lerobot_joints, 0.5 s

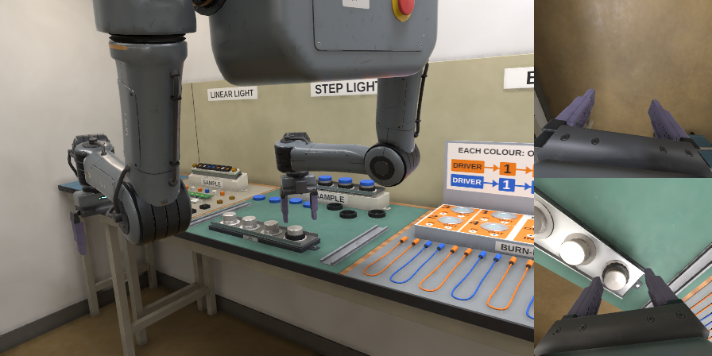R joints 4 11 -10 92 66 -102 156, 420 -323 80, 0 -1 -100, -53 -85 1, 73. L joints 12 -3 -2 91 -11 -104 13, 500 199 132, 0 0 -100, 0 100 0, 94. Torso joints 570. Base. Camera -436 466 450, 77 -61 -21, -63 -77 -6
{"right_j1.pos": 4.5, "right_j2.pos": 10.6, "right_j3.pos": -10.2, "right_j4.pos": 92.2, "right_j5.pos": 66.5, "right_j6.pos": -101.8, "right_j7.pos": 155.7, "right_grip.pos": 78, "left_j1.pos": 12.5, "left_j2.pos": -3.1, "left_j3.pos": -1.7, "left_j4.pos": 90.9, "left_j5.pos": -11.2, "left_j6.pos": -103.7, "left_j7.pos": 13.3, "left_grip.pos": 100, "t1.pos": 569.9, "forward.pos": 0.0, "left.pos": 0.0, "turn_left.pos": 0.0}

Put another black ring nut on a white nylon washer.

{"right_j1.pos": 4.9, "right_j2.pos": 7.7, "right_j3.pos": 14.1, "right_j4.pos": 90.6, "right_j5.pos": 42.3, "right_j6.pos": -99.4, "right_j7.pos": 107.6, "right_grip.pos": 78, "left_j1.pos": 12.5, "left_j2.pos": -3.1, "left_j3.pos": -1.7, "left_j4.pos": 90.9, "left_j5.pos": -11.2, "left_j6.pos": -103.8, "left_j7.pos": 13.3, "left_grip.pos": 100, "t1.pos": 569.4, "forward.pos": 0.1, "left.pos": -0.1, "turn_left.pos": 0.0}
